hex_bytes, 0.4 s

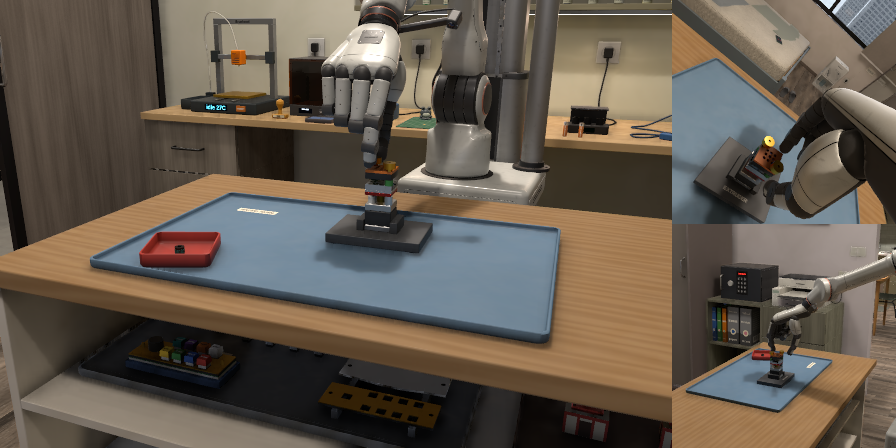R 60 176 909, -3 99 -10, -27 -11 -96, 27, tips 21 33 176, 21 101 178, 9 62 105, -14 57 93, -30 56 84. Base. Camera 312, 0 30 95, 100 -1 0

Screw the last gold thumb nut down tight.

800800800800800800DE480585B80780679B804800800800800800800800800800800800800
